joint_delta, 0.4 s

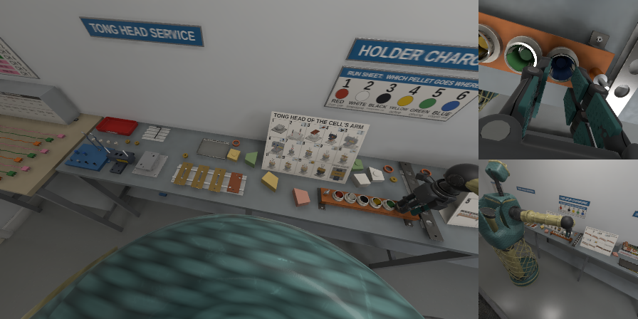R joints 152 81 1 112 -93 -63 24, 536 -595 942, -2 -2 -100, 2 -100 2, 28. Torso joints 798. Base. Camera 121 15 1637, 57 14 -81, 23 -97 0

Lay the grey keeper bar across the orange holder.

R541488487478536482467509 T502 B500500500
